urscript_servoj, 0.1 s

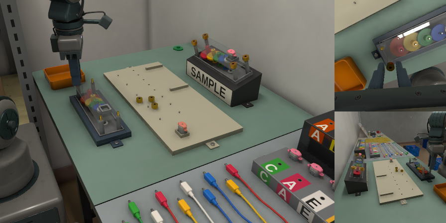R joints -52 -21 -24 138 -9 62 -127, 284 87 894, 0 0 -100, -33 -94 0, 23. Torso joints 332. Camera 112 -695 1275, 41 74 -53, 88 -48 1
servoj([-0.9040, -0.3586, -0.4156, 2.4007, -0.1633, 1.0749, -2.2169])
rq_move(202)
set_torso([0.332])

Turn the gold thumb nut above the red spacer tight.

servoj([-1.0029, -0.3752, -0.4884, 2.4009, -0.1963, 1.0827, -2.5837])
